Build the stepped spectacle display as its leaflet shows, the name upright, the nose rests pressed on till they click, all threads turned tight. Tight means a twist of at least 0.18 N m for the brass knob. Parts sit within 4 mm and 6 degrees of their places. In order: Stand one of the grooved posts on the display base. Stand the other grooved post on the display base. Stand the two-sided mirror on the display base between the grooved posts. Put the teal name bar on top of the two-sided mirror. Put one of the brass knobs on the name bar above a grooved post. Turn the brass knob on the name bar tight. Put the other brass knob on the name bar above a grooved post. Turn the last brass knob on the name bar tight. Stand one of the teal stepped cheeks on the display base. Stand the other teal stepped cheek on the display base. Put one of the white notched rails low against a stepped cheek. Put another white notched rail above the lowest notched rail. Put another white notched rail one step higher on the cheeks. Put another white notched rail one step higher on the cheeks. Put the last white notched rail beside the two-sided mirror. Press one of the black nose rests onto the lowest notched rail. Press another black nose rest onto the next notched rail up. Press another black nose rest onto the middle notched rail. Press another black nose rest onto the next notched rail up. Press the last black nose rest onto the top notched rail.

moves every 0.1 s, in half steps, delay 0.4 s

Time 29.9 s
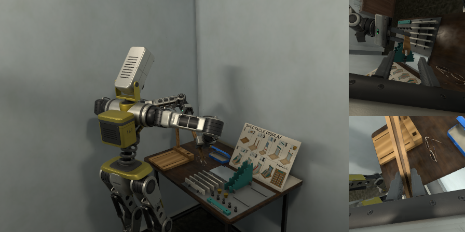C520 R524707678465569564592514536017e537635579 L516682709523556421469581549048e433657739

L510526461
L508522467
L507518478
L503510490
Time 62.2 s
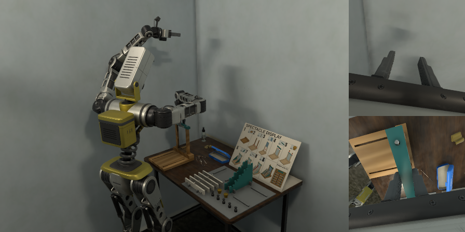C520 R502698748500600500583500556023e528641681 L502545759582517555556500417048e404584734

hold
hold
hold
hold
R500480500
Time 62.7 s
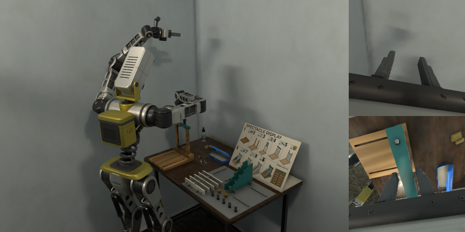C520 R502698748500600500583500556040e528641681 L502545759582517555556500417048e404584734

R500456500
R502428498500496500500
R503414488500492500500
R517442455500488500500
R531486422498486500500
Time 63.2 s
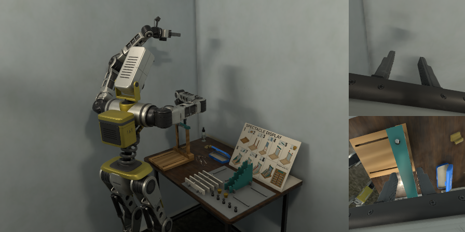C520 R502693748500600500583500556040e528639681 L503545759582517555556500417048e404584734

R539518410498486500500
R537536410500488502500e559516420
R535544410500488502500
R535548410498488500497
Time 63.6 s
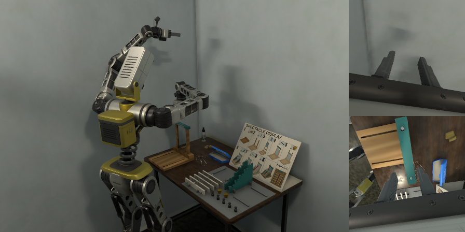C520 R505681739500600500578500563040e535634673 L502545759582517555556500417048e404584734

R535550412498488500500
R535550414498488500500
R535548414498490500500
R535548414500490500500
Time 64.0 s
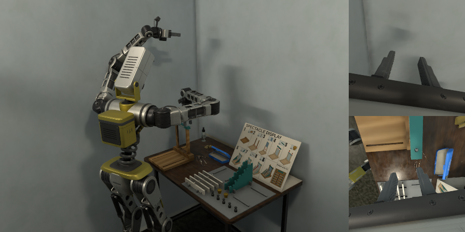C520 R514692716500600500571500571037e547638655 L502545759582517555556500417048e404584734

R535548412500488500500
R535548414498488500500
R535546416498490500500
R533548414500490500500
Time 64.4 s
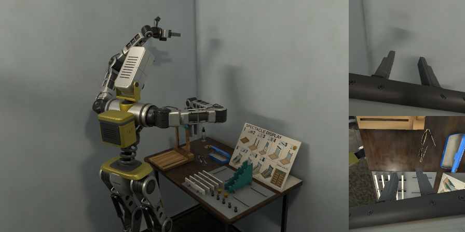C520 R521701700500600501565500576037e552643634 L502545759582517555556500417048e404584734

R533548414500488500500
R535546414500488500500
R535548414500488500500
R535548414500490500500
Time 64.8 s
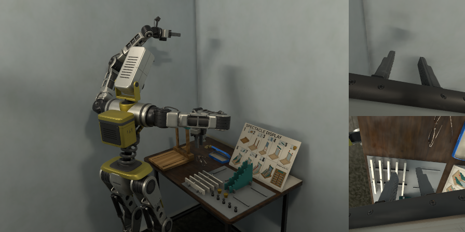C520 R528712680500600500558500581037e552644613 L502545759582517555556500417048e404584734

R535546414500490498500
R535546414500488498500
R535548414498488500500
R535548414498490500500
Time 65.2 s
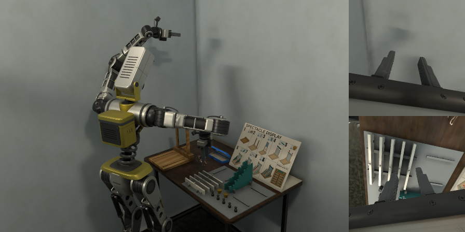C520 R536722661499600501551500586037e546642594 L502545759582517555556500417048e404584734

R535548414500490500500
R533548418500490500500e480488469
R526550436500490500500
R517550457500492500500
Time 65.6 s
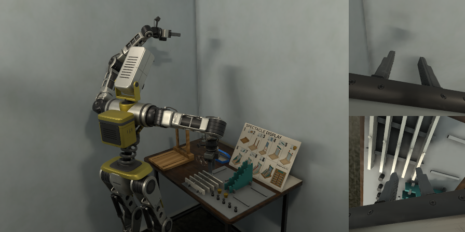C520 R543733642500600500543500590037e540637582 L502545759582517555556500417048e404584734

R509534477
hold
R500500500500500498500
hold
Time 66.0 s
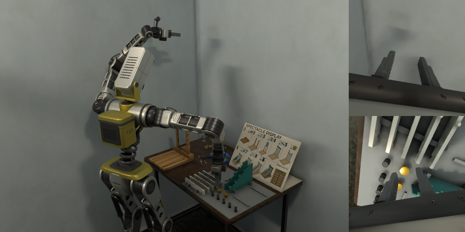C520 R549744627499600500536500593037e538636580 L502545759582517555556500417048e404584734

hold
R500516500
R502530500
R502530502
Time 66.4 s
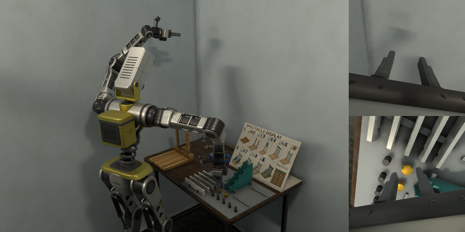C520 R549746626500600500536500593037e538636580 L502545759582517555556500417048e404584734

R500524500
R500516500
R500508500
hold
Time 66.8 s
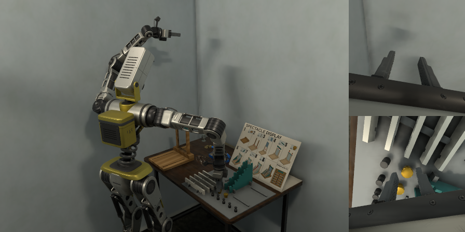C520 R550751626500600500536500593037e540639583 L503545759582517555556500417048e404584734

hold
R500500500500500500463
hold
hold
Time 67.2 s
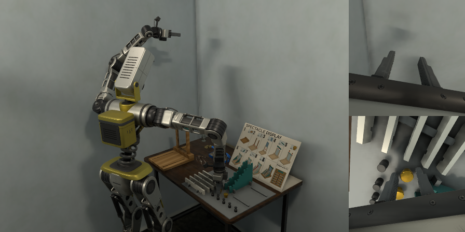C520 R550753626500600500536500593037e541640584 L502545759582517555556500417048e404584734

hold
hold
hold
R500480500498498500500
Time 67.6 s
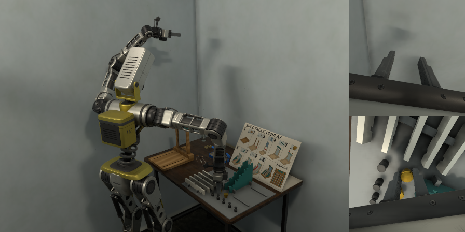C520 R550753626500600500536500593024e541640584 L502545759582517555556500417048e404584734

R500454500498496500500
R498426502500490500500
R494408508500482500500
R482410531500474500500e472480466
R469424554500468502500
R460440570500466502500
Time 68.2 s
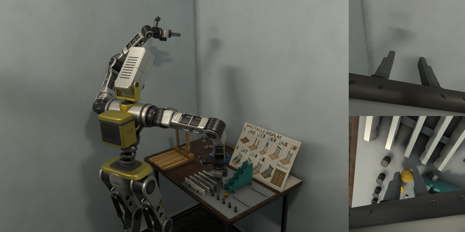C520 R550743626500600499532500595024e537635579 L503545759582517555556500417048e404584734

R453454581500466500500
R451460585500466500500
R451464587500466500500
R451468587500466500500
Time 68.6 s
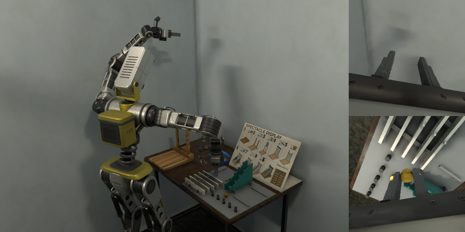C520 R544726637500600500510500599024e535633576 L502545759582517555556500417048e404584734

R451470587500466502500
R451468589500468502500
R451468589502468500500e534518598
R453468589502468500500
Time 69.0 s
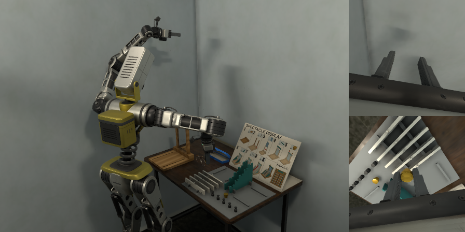C520 R533718656501600499484501599024e544639589 L502545759582517555556500417048e404584734

R455468589500468500500
R453470589500466500500
R455468589502466500500
R455468589502468502500
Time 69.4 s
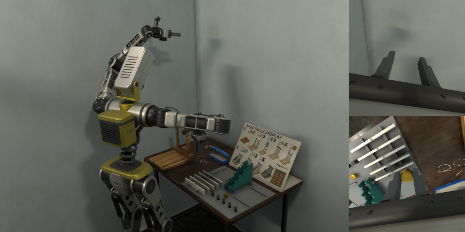C520 R521710678500600500457500590024e551644611 L502545759582517555556500417048e404584734

R457468591500468502500
R459468591500466500500
R461468592502468500500
R464468594502468500500e463480592
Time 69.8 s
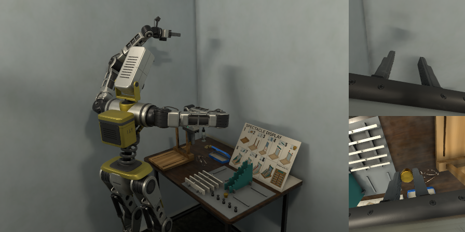C520 R513704696500600500437500578024e552646635 L502545759582517555556500417048e404584734

R466468594502468500500
R470470594502468500500
R472470596502468500500
R476468598502468500500
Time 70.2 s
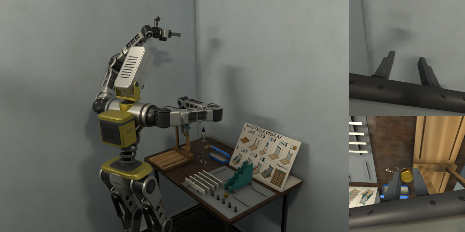C520 R504697717500600500420500560024e545643658 L503545759582517555556500417048e404584734

R478470597502470500500
R480470597502470500500
R482474595502470498500
R487494577502474498500
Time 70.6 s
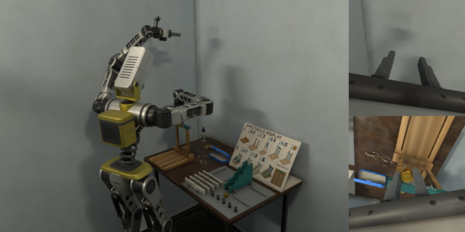C520 R498690738499600500407500538024e533639675 L502545759582517555556500417048e404584734

R491516553502480500500
R498516528502488500500
hold
hold
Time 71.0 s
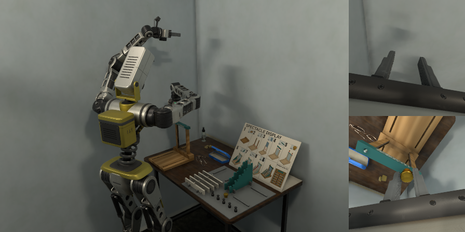C520 R493685758500600500401500516024e516636690 L502545759582517555556500417048e404584734

hold
hold
hold
R500510500
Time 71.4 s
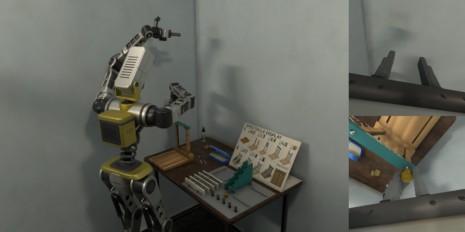C520 R493687761500600500401500511024e512637692 L502545759582517555556500417048e404584734

R500520500
R500518500
R500508500
R500506500
R500506500
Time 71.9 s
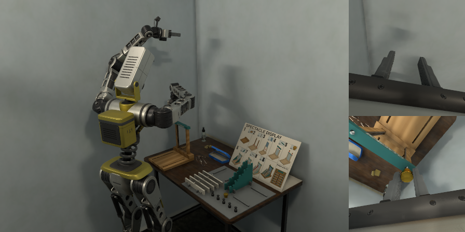C520 R493689761500600500401500511024e512638692 L502545759582517555556500417048e404584734

hold
hold
R500502500500546498500
R500502500500592500500e498496504
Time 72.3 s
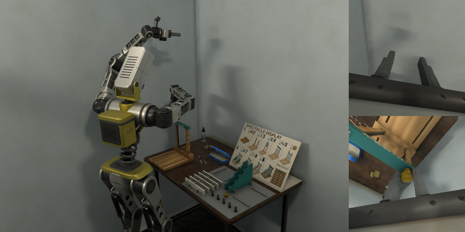C520 R493691761500600500401499511024e512639692 L502545759582517555556500417048e404584734

R502502500500606500500
R502502500500608500500
R500502500498608500500
R500502500498608500500e496496502
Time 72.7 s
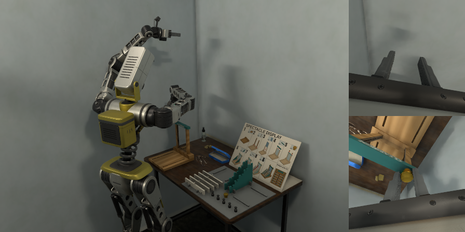C520 R493691762500600500415500553024e512639692 L502545759582517555556500417048e404583734

R500502500500608500500
R502504500500608500500
R500504500500608500500
R500504500500608500500
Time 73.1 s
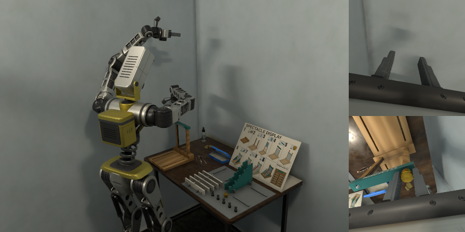C520 R493691762500600500472500596024e512638692 L502545759582517555556500417048e404584734

R500504500500608502500e502498500
R500504500500610502500
R500504500500610500500
R500504500500608500500
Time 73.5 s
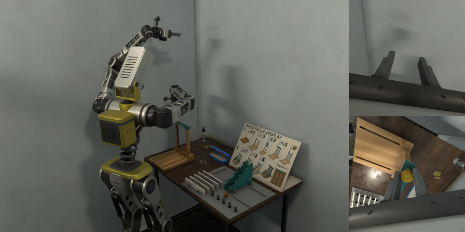C520 R493691762500600500551500586024e512639692 L502545759582517555556500417048e404584734

R500504500500608502500
R500504500500608502500e500500502
R500504500500608502500
R500504500500608502500
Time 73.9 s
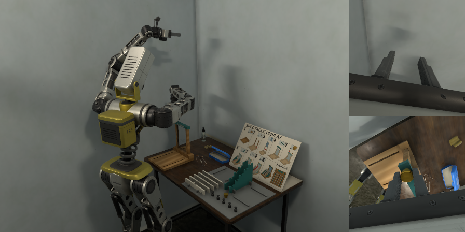C520 R493691762500600500598500519024e512639692 L502545759582517555556500417048e404584734

R500504500500608502500
R500504500500608502500
R498504500500608502500e500500502
R498504502500608500500
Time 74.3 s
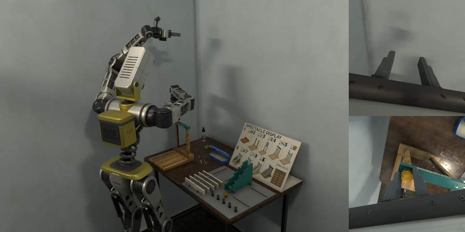C520 R493691762500600500581500441024e512640692 L502545759582517555556500417048e404584734

R500504502500608500500
R500504500502610500500
R500504500502610500500e504500500
R500504502502600500500
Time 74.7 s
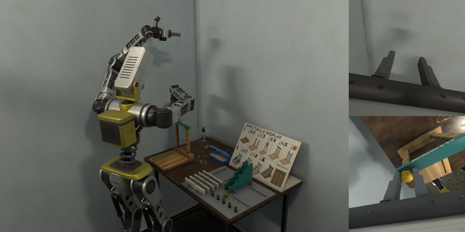C520 R493691761500600499511499401024e511640692 L502545759582517555556500417048e404584734

R500504502502562500500
hold
hold
R500504500500500500500
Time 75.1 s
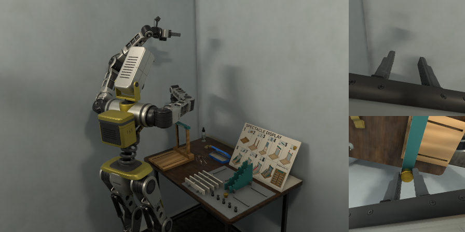C520 R493691761500600500431500427024e511640692 L502545759582517555556500417048e404584734

hold
R500500500
hold
hold
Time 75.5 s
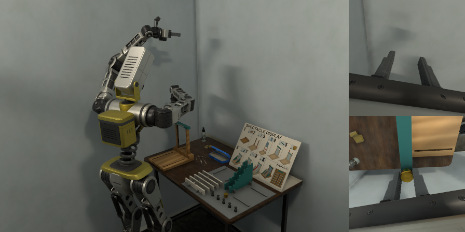C520 R493691761500600500428500430024e511641692 L502545759582517555556500417048e404584734

hold
R500500500500500500510
R500500500500500500509
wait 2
R500500500500496500500
R500502502500462500500
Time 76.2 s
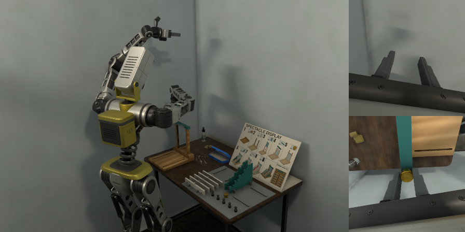C520 R493691761500600500428500430035e511641692 L502545759582517555556500417048e404584734

R500504502500420500500
R500502500500398500500
R500500500500392500500
R500500500500392500500e502492498
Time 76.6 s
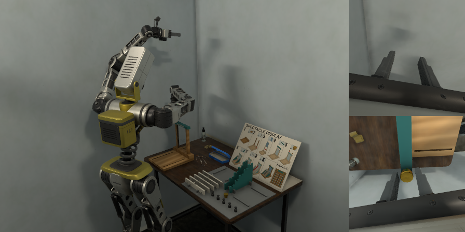C520 R493691761500600500432500427033e511641692 L502545759582517555556500417048e404584734

R500500500500392500500
R500500500500392500500
R500500500500392500500
R500500500500392500500
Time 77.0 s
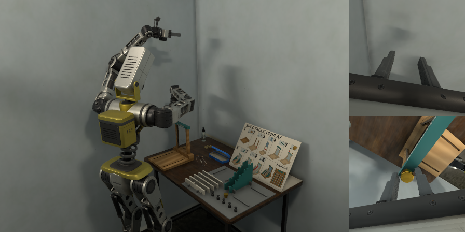C520 R493692762500600500503500400033e511640692 L502545759582517555556500417048e404584734

R500500500500392500500e502494498
R500500500500392500500
R500500500500392500500
R500500500500392500500
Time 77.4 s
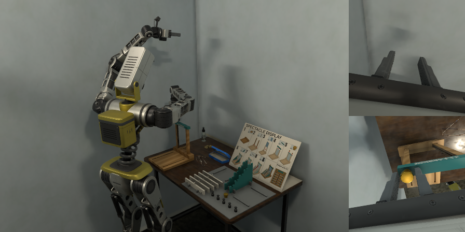C520 R493692762500600500575500434033e511640692 L502545759582517555556500417048e404584734

R500500500500392500500e500496500
R500500500500392498500
R500500500500392500500
R500500500500392500500
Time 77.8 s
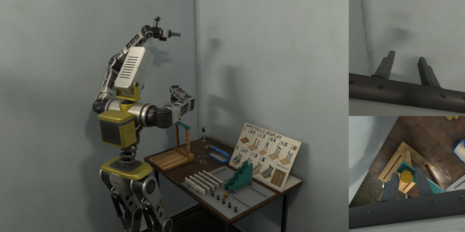C520 R493692762500600500599500511033e511640692 L502545759582517555556500417048e404584734

R500500500500392500500e502494498
R500500500500392500500
R500500500500392500500
R500500500500392500500
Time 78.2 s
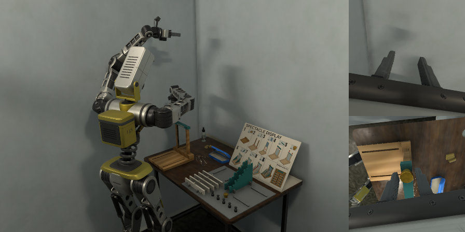C520 R493692762500600500559500581033e511640692 L502545759582517555556500417048e404584734

R500500500500392500500
R500500500500392500500e502494498
R500500500500392500500
R500500500502392500500
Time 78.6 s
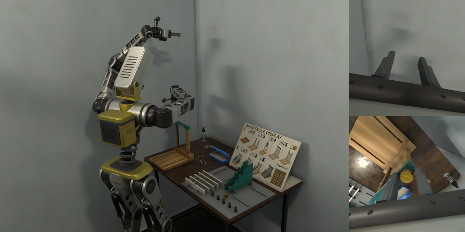C520 R493692762500600500480500598033e511639692 L502545759582517555556500417048e404584734

R500500500500396500500
R500500500500430500500
R500500500500472500500
hold
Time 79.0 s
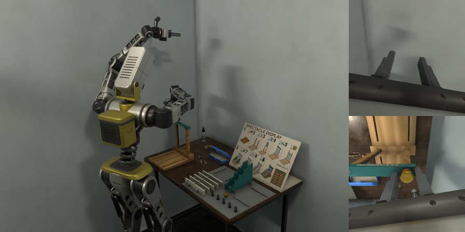C520 R493692762500600500414500551033e512639692 L502545759582517555556500417048e404584734

R500500500500500500480
hold
hold
hold
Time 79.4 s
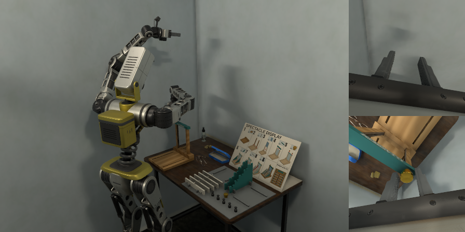C520 R493692761500600500401500511033e512639692 L502545759582517555556500417048e404584734

R500500500500504500500
R500500500500538500500e502494498
R500500500500580500500
R500500500500602500500
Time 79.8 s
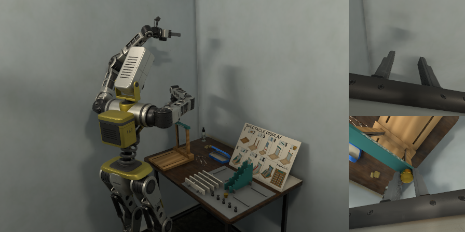C520 R493692761500600500401500511024e511639692 L502545759582517555556500417048e404584734

R500500500500608500500
R500500500500610500500e500498500
R500500500500608500500
R500500500500608500500
